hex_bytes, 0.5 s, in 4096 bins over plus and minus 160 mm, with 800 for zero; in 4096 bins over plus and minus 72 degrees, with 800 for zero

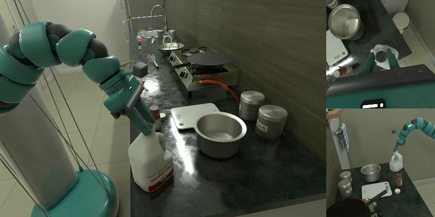R -57 288 398, 49 87 -8, -17 0 -99, 35. Camera 485, -3 52 86, 100 7 0

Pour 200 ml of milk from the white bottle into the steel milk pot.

7FF8048026F57FF9D1B62
